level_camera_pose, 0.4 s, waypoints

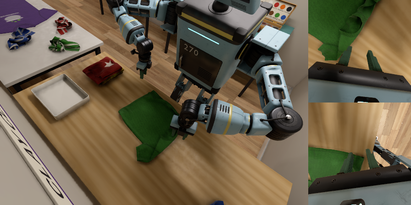R 1 724 803, 1 100 1, 39 -1 92, 36. L 192 719 380, 0 100 1, 94 0 -33, 44. Base. Camera 844, 8 78 62, 100 -10 0
R500681451501600501539499592036 L548680345500600501594500467044 B500500500

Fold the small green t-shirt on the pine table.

L538682365500600501573501431050
